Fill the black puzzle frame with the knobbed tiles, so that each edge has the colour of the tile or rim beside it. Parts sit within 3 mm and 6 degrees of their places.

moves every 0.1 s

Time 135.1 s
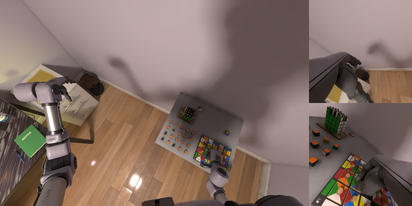C568 R593729242499600502551499586004t515535624i521553626m505555625r488542556l472540551e584628159 L379652328500600500514500401096t515512623i526395624m505394625r484394622l460398603e406634233

hold
R500501500
Ri499493497
Rt502507498i500494498m500498500
R500500500t501502500i500498500m500499500
Rt500499500i500501500m500501500
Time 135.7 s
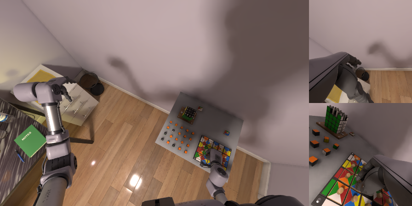C568 R593729242499600502551499586005t515535625i521553626m505555626r488542556l472540551e584628160 L379653328500600500514500401096t515512623i526395624m505394625r484394622l460398603e406634233

hold
Rt500499500i500501500m500501500
Ri500502500m500501500
Rt500497500i500503500m500504500
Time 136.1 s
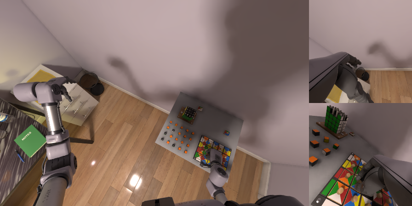C568 R593729242499600502551499586008t515533625i521555626m505557625r488542556l472540551e584628160 L379652328500600500514500401096t515512623i526395624m505394625r484394622l460398603e406634233

Rt500493500i501509499m500508500r500499503l500499502
R500498500t500490499i501511499m500509500r500499505l500499504
R500489501m500506500r500499505l500499504
R500479505500502500500t500498500i500504500r500499506l500499505
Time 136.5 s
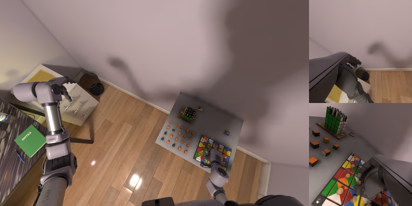C568 R593728242499600502551499586025t515525624i522565625m505565625r488541560l473539554e584627159 L378652328500600500514500401096t515512623i526395624m505394625r484394622l460398603e406634233

R501480522500505500500t500502500r500499505l500499504
R500487542500507500500t500504500r500499504l500499504
R500494556500507500500
R500498560499508499500t500501500
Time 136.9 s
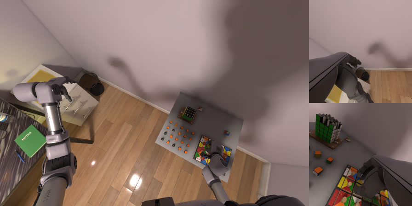C568 R594722257498600502558499582024t515527624i522566625m505566625r489540565l473538559e582634165 L378652328500600500514500401096t515512623i526395624m505394625r484394622l460398603e406634233

R501499562499508499500
R500499563500508499500
R501500562500508499500
R501500563499509500500
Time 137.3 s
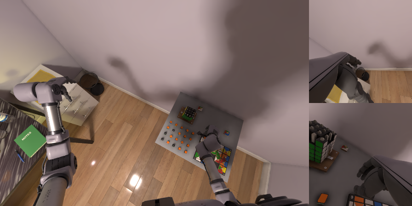C568 R594722284499600502567499574024t515528624i522566625m505566625r489540566l473538559e577647187 L379653328500600500514500401096t515512623i526395624m505394625r484394622l460398603e406634233

R501499563499509500500
R502499562500508499500
R501500559500508499500
R501500556500508500500
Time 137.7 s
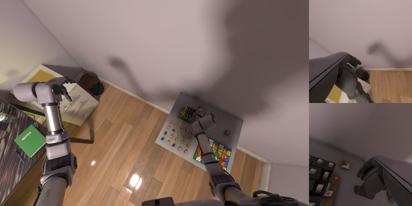C568 R595722310500600501576500565024t515527624i522566625m505566625r489540566l473538559e572652215 L379652328500600500514500401096t515512623i526395624m505394625r484394622l460398603e406634233

R500502548500508500500
R501505538500508499500
R500510526500507499500
R500513514500506500500
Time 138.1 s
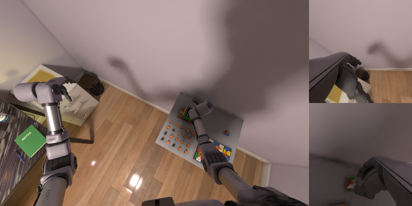C568 R595724327500600500583500556024t515527624i522566625m505566625r489540566l473538559e567650236 L379652328500600500514500401096t515512623i526395624m505394625r484394622l460398603e406634233

R500510505
hold
hold
hold
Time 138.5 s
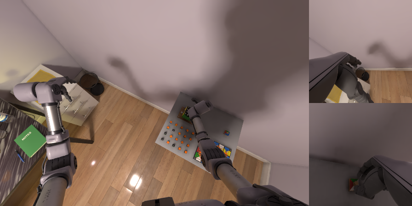C568 R595726329500600500585500553024t515527624i522566625m505566625r489540566l473538559e566649239 L379652328500600500514500401096t515512623i526395624m505394625r484394622l460398603e406634233

R500506500t500503500i500497500m500496500
R500511501t500504500i500495500m500495500
R499512501t500504500m500495500
R499509500t500504500i500495500m500495500
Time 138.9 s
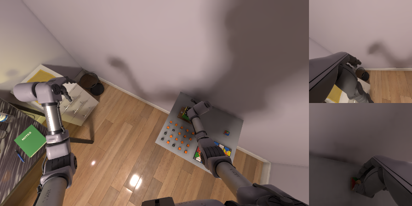C568 R594730329500600500585500553015t515531624i522561625m505561625r489540566l473538559e566649241 L378652328500600500514500401096t515512623i526395624m505394625r484394622l460398603e406634233

Rt500503500i500495500m500495500
Rt500503500i500495500m500495500
Rt500504500i500495500m500495500
Rt500504500i500495500m500495500
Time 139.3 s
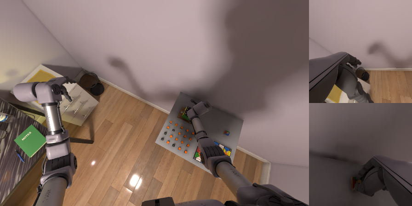C568 R594731329500600500584500554007t515534624i521556626m505556626r489540566l473538559e565648242 L379652328500600500514500401096t515512623i526395624m505394625r484394622l460398603e406634233

Rt500499500i499494500m500497500
R500499500t501504499i500498499m500498499
R500490499t501509497i500497498m500497497r500500498l500500498
R501480496t501511497r500500497
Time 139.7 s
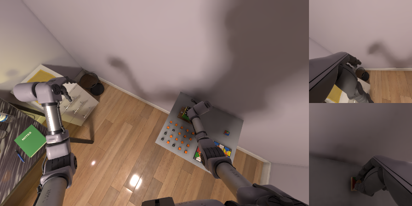C568 R594728329500600500585500553005t515535624i521555625m505554625r489540565l473538558e566649240 L378652328500600500514500401096t515512623i526395624m505394625r484394622l460398603e406634233

R502476483t501511497i500496498m500496498l500500497
R503478467t501509498i500494499r500500497
R504488453i499494498r500500497l500500498
R506495445m500495498l500500498
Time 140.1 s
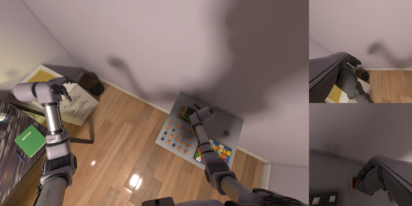C568 R596720314500600500584500554004t515535624i521555626m505554625r489540561l473538556e570652224 L378652328500600500514500401096t515512623i526395624m505394625r484394622l460398603e406634233

R506499441501500500500r500500497l500500498
R506500439
R505501438500499500500r500501497l500501498
R505501441500499500500
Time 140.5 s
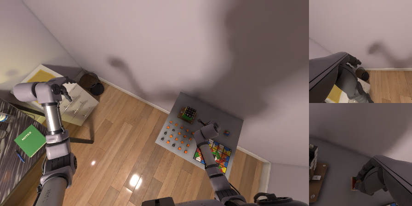C568 R598720288500600501584499554004t515535624i521555625m505554625r488541558l473538553e575650198 L378652328500600500514500401096t515512623i526395624m505394625r484394622l460398603e406634233

R506501440
R506501441r500501499l500501498
R505500441
R505500442501500500500
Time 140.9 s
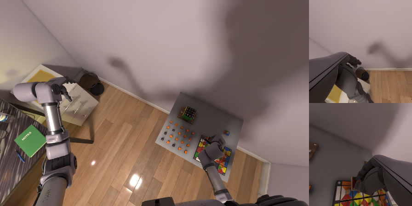C568 R600720263500600502584499554004t515535624i521555625m505554625r488542557l472540551e580641176 L378652328500600500514500401096t515512623i526395624m505394625r484394622l460398603e406634233

R505501444r500501499l500501499
R505502447500499501500
R504505456500499501500
R503509464
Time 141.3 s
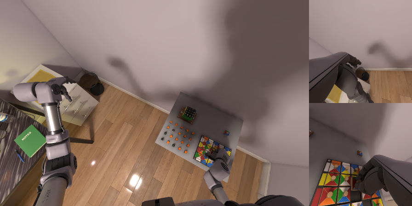C568 R602722242499600503583499555004t515535624i521555625m505554625r488543556l472540551e583629160 L379653328500600500514500401096t515512623i526395624m505394625r484394622l460398603e406634233

R502513478
R501515489
R500511497
hold
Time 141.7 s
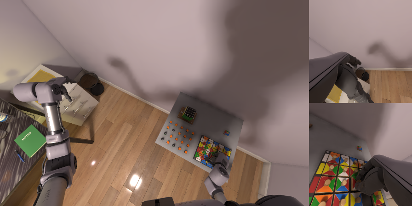C568 R603727237499600503583499555004t515535624i521555625m505554625r488543556l472540551e583628159 L378652328500600500514500401096t515512623i526395624m505394625r484394622l460398603e406634233

hold
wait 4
R500502500t500509497m500497499
R500504499
R500507499
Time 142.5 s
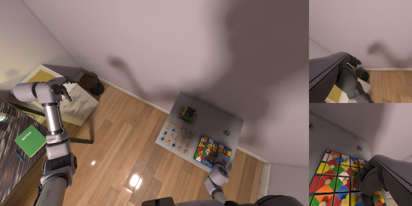C568 R603727237499600503583499555004t514536624i521555625m505554626r488543556l472540551e583628159 L379652328500600500514500401096t515512623i526395624m505394625r484394622l460398603e406634233

R500509500
R500506500
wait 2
Rt501507498i500496499
R500500499t500502500i500499500m500499500
Rt500499500i500501500m500501500
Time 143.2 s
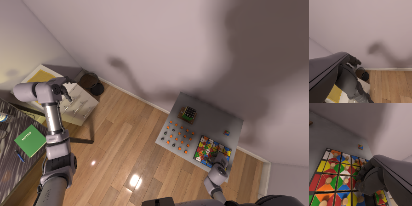C568 R603729237499600503583499555005t515535625i521556626m505554626r488543556l472540551e582629160 L379652328500600500514500401096t515512623i526395624m505394625r484394622l460398603e406634233

hold
Rt500499500i500501500m500501500
Rt500499500i500501500m500501500
Rt500497500i500503500m500504500
R500498500t500492500i501509499m500510500r500499503l500499502
R501490501t500490499i501510499m500512499r500499505l501498505
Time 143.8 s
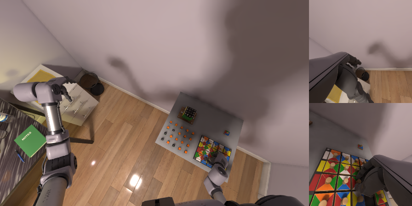C568 R603729237499600502583499555013t515531624i522560626m505559625r488542556l472540551e582629160 L378652328500600500514500401096t515512623i526395624m505394625r484394622l460398603e406634233

R503481504500499500500t500494500i501507500m500507500r500499506l501497506
R513481515500497500500t500499500i500502500r500499506l500498506
R525486528500495500500t500502500r500499505
R534492539500494499500i500499500r500499504l500500503
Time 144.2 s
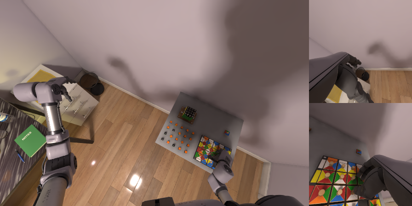C568 R608722243499600502581500558025t515526624i522566625m505566625r489541564l473537558e590627161 L378652328500600500514500401096t515512623i526395624m505394625r484394622l460398603e406634233

R538496544499494499500
R538499544499495500500
R538500544499495500500
R537500542500495499500
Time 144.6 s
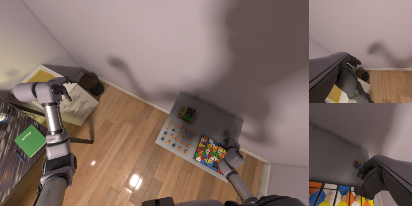C568 R624722261499600501576500565024t515527624i522566625m505566625r489540566l473537560e605629176 L379652328500600500514500401096t515512623i526395624m505394625r484394622l460398603e406634233

R535500540500495499500
R530502534499495499500
R524506528499495499500
R515511518500495499500
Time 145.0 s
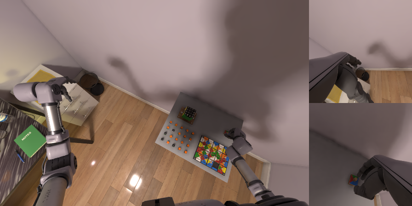C568 R637723276499600500571500570024t515527624i522566625m505566625r489540566l473537560e610631190 L379652328500600500514500401096t515512623i526395624m505394625r484394622l460398603e406634233

R509513510500496499500
R503509503
R501503501500499500500
hold
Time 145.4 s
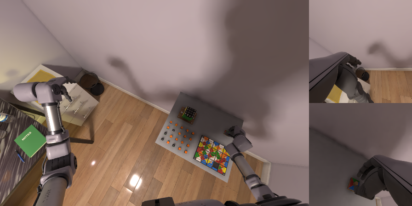C568 R639726279500600500568500573024t515527624i522566625m505566625r489540566l473537560e609634194 L379652328500600500514500401096t515512623i526395624m505394625r484394622l460398603e406634233

hold
R499506500i500498500m500498500
R499511500t500504500i500495500m500495500
R499512500m500495500
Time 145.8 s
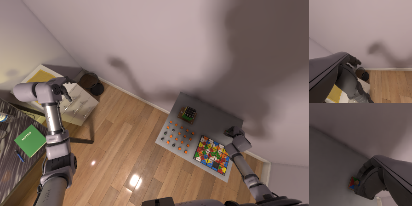C568 R639729279500600500568500573022t515528624i522564625m505564625r489540566l473537560e607635195 L378652328500600500514500401096t515512623i526395624m505394625r484394622l460398603e406634233

R499509500i500495500m500495500
Rt500503501i500495500m500495500
R500501500t500503501i500495500m500495500
Rt500504500i500495500m500495500
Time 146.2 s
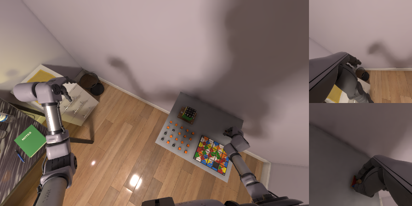C568 R639731279500600500568500573011t515532625i521558625m505558626r489540566l473537560e606637196 L379652328500600500514500401096t515512623i526395624m505394625r484394622l460398603e406634233

Rt500506500i499495500m500494500
Rt500501500i500499500m500494500
R500499500t501504499i500498499m500499499
R500491500500503500500t501508497i500496498m500498498r500500498l500500498
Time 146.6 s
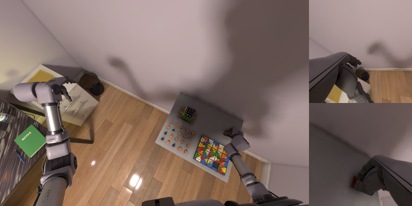C568 R639731279500600500568500573007t515533625i521556626m505554626r489540566l473537560e606637196 L379652328500600500514500401096t515512623i526395624m505394625r484394622l460398603e406634233

R498481498500507500500t501510497r500500497
R493476487500515500500t500506498i500497499l500500497
R485478474500524500500i500496499r500500497
R477487461500528500500t500507498m500497498r500500497l500500498
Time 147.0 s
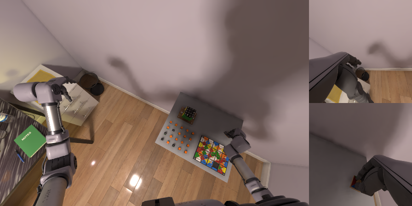C568 R636722274500600500582500557005t515535624i521556625m505555625r489540563l473537557e608632189 L379653328500600500514500401096t515512623i526395624m505394625r484394622l460398603e406634233

R472494452501530500500t501508498l500500498
R470499448501529500500r500500497l500500498
R469500447500530500500i500495498l500500498
R469501448500530500500r500501497l500501498
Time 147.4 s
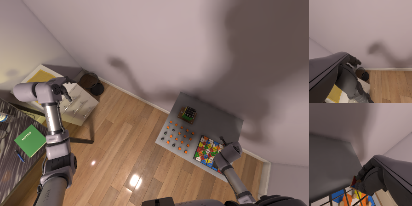C568 R624720253500600502598499517005t515535624i521555626m505554625r489540559l473537554e598633175 L379652328500600500514500401096t515512623i526395624m505394625r484394622l460398603e406634233

R470501449500529500500l500501498
R471502450500529500500
R475503456500529500500r500501499l500501498
R478506463500530500500
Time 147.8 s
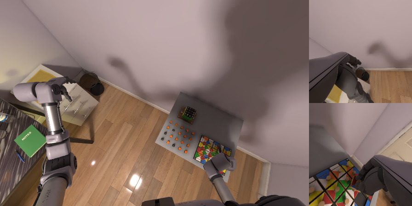C568 R612721232501600502597499475005t515535624i521555625m505554625r488541557l473539552e584633166 L378652328500600500514500401096t515512623i526395624m505394625r484394622l460398603e406634233

R483510471500528500500
R490514483500522501500
R496514493499515501500
R499509499499508500500
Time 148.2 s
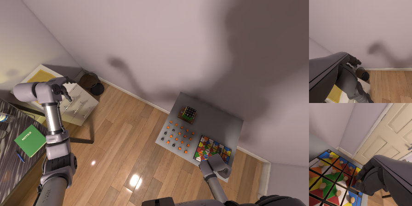C568 R608726224502600502583500445005t515535624i521555625m505554625r488542557l472539551e579636167 L379652328500600500514500401096t515512623i526395624m505394625r484394622l460398603e406634233

hold
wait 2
R500500500
hold
hold
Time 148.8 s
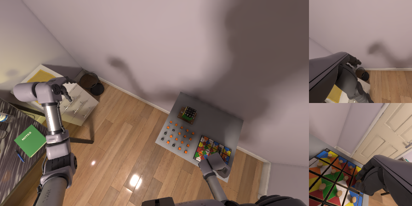C568 R607726224502600502582499443005t515535624i521555625m505554625r488542557l472539551e579637168 L379652328500600500514500401096t515512623i526395624m505394625r484394622l460398603e406634233

R500502500
R499505500500499500500
R499508500
R499509500500499500500
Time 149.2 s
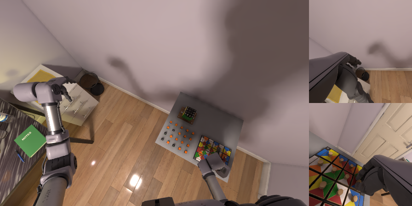C568 R607729224502600502583499444005t515535624i521555625m505554625r488542557l472539551e578637169 L378652328500600500514500401096t515512623i526395624m505394625r484394622l460398603e406634233

R500506500
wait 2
Rt500504499i500498499m500499499l500501500
R500500500t500501500i500499500m500499500l500499500
Rt500499500i500501500m500501500l500499500
Rt500499500l500499500
Rt500499500i500501500m500501500
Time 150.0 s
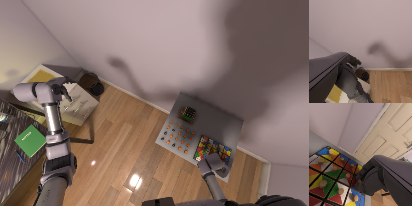C568 R607729224502600502583499444008t514534624i521557625m505556625r488542557l473538551e578638169 L379652328500600500514500401096t515512623i526395624m505394625r484394622l460398603e406634233

Rt500498500i500501500m500502500l500501500
Rt500494500i501506500m500506500
R500498499t501490500i501509500m500510500r500499504l500499504
R500488499500499500500t501486499i501512500m500512500r500498506l500498505
R501477499501495500500t500490500i501510500m500510500r500498507l500499506
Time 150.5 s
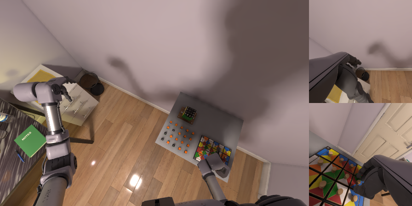C568 R607727224502600502583499444025t515525624i522565625m505565625r488541560l473538554e578637168 L378652328500600500514500401096t515512623i526395624m505394625r484394622l460398603e406634233

R504469502502483500500t500497500r500499505l500500505
R509467507503471501500r500500504
R519472521503463502500
R529478535502459502500
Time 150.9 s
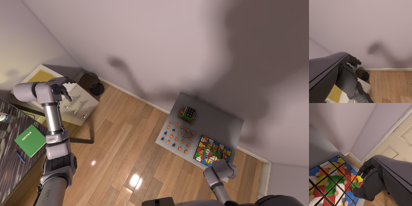C568 R611715228499600505598502478035t515522624i523571625m505571625r489540566l473538559e587627159 L378652328500600500514500401096t515512623i526395624m505394625r484394622l460398603e406634233

R535486547502458502500
R535492550501459503500
R537494553500459503500
R538495555499461503500
